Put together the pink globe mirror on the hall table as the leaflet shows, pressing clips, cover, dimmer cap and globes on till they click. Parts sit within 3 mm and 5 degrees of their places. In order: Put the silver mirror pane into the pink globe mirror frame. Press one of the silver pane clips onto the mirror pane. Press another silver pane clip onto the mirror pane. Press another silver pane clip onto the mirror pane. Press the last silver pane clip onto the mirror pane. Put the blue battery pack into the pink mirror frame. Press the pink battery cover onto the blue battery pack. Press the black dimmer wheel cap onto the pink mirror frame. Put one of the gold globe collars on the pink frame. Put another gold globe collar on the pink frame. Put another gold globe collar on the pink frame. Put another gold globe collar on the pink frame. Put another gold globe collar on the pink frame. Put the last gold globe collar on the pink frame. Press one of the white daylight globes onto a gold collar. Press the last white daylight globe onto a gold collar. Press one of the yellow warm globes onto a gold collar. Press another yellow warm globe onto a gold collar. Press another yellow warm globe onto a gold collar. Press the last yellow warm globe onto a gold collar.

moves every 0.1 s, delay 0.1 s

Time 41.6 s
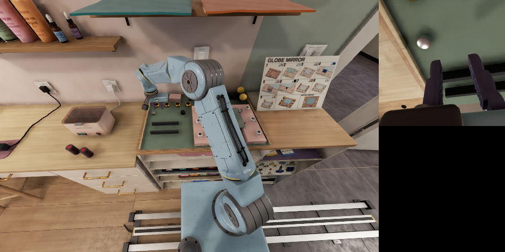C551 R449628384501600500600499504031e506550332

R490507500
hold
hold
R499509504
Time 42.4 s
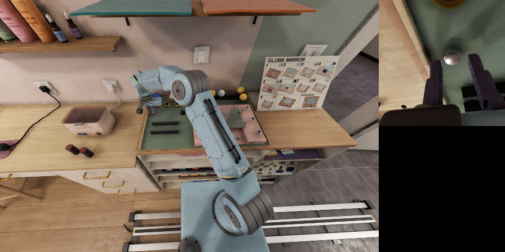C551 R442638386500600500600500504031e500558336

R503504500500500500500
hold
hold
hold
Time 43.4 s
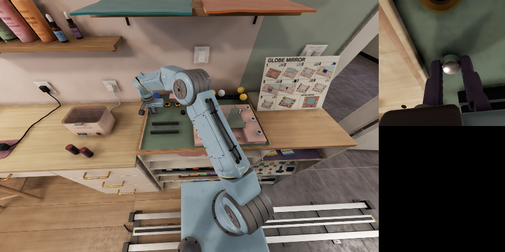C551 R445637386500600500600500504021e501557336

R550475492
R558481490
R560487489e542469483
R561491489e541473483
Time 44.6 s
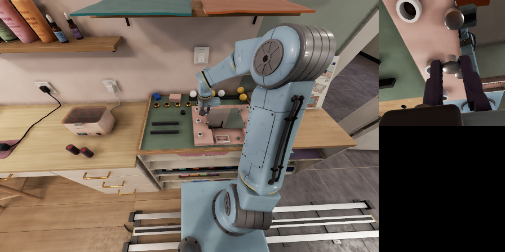C551 R521625372500600500600500504021e544526312

R562502490
R562502489
R562502489
R560504490e523499490
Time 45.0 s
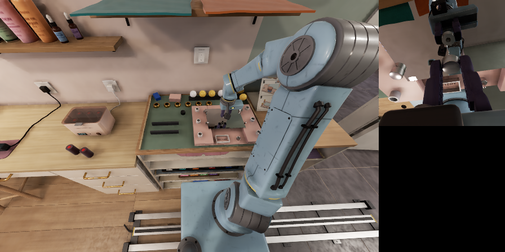C551 R548626367500600500600500504021e553523305

R558505490
R549505492
R534503494
R517502497
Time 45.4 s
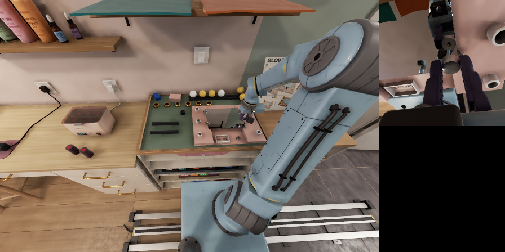C551 R571628363500600500600500504021e563523302

hold
hold
hold
hold
R500502500
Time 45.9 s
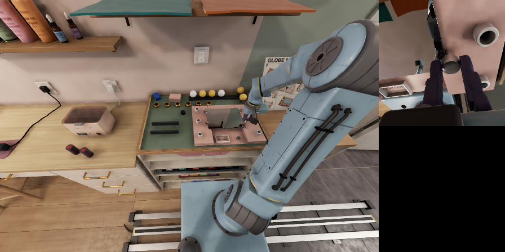C551 R574628363500600500600500504021e564523302

R500505500
R500506500
R500505500
R500505500
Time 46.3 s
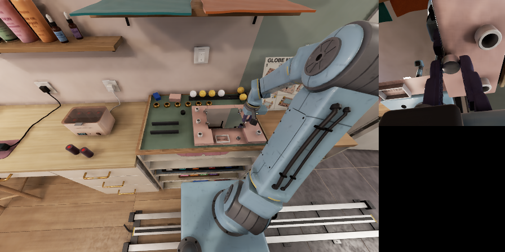C551 R574630363500600500600500504021e565524303

R500506500
R500506500
R500508500
R500506501
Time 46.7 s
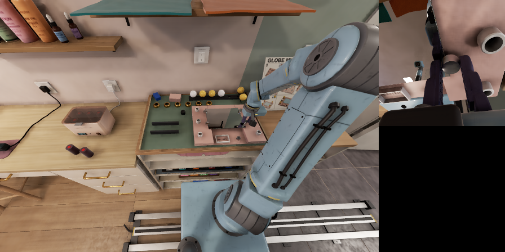C551 R574632362500600500600500504021e565524304

hold
R500502501
R500501501
hold
hold
R500500500
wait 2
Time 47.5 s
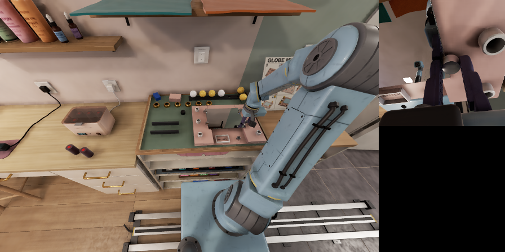C551 R574633362500600500600500504021e565525304

hold
R500500500500500500515
R500500500500500500507
hold
hold
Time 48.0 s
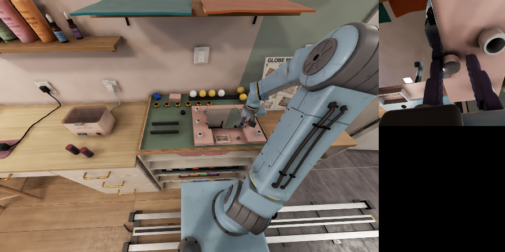C551 R574633362500600500600500504028e565525304

hold
R500500501
R498498501
R495488502500499500500
R488477504501498501515
R472480512502496501500
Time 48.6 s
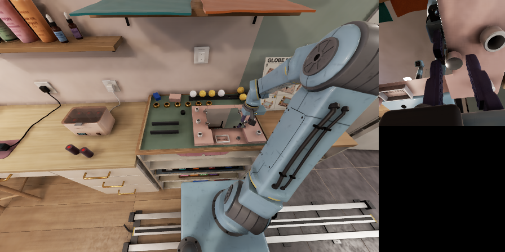C551 R572629363500600500600500505028e564524303

R455489520503494501500
R445496524503493501500
R445498524504493501500
R445499524504492502500
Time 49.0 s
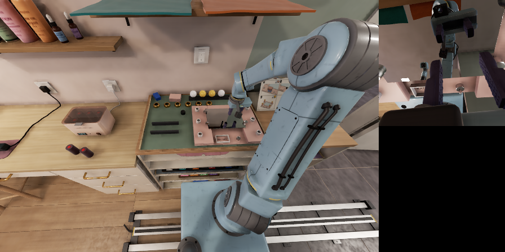C551 R552625372499600504599501514043e558523304

R444499524504492502500
R444499523503493502500
R443499524504492502500
R446500523504492501500
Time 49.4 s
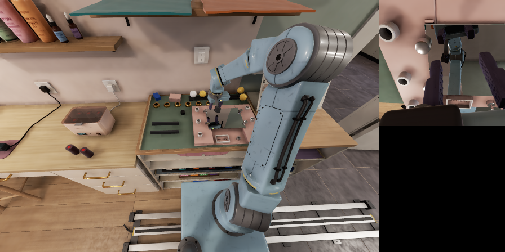C551 R528624382495599509597502526043e551526312

R444500524504493501500
R443500525504493502500
R446499524504493502500
R446500523504493502500e479519524
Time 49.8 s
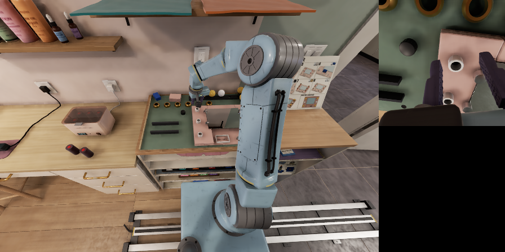C551 R503624393492599514593502537043e542532322

R445501523504492502500
R444501525504492502500
R444501524504493501500
R446502524503493501500
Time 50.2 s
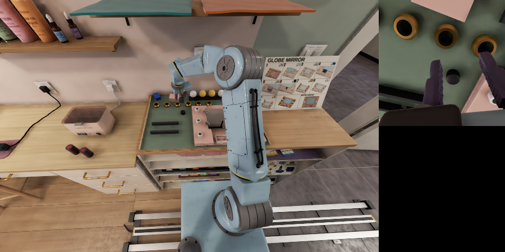C551 R478625404488598518588502548043e531541332

R446503524503493502500
R447506524504493502500
R447507523504493502500
R458510519503495501500
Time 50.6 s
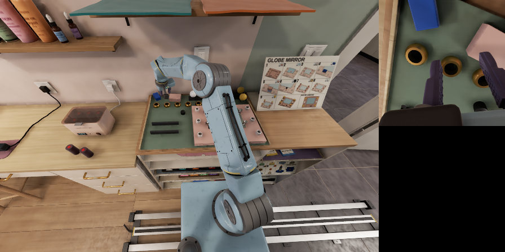C551 R454626414484596522582500558043e516555341

R473511513502497501500
R486507507
R496503503
hold
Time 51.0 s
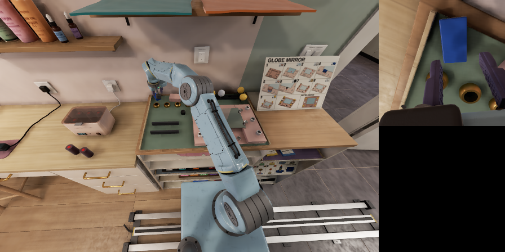C551 R443630419483596523579500561043e505568345

hold
R496506505500505500500
R493512509500508500500
R492518509500506500500
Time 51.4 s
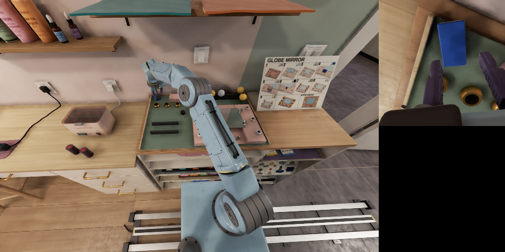C551 R442632420483596524582500557043e504569346

R496517507500503500460
R499512505500502500460
R501506503500501500460
hold
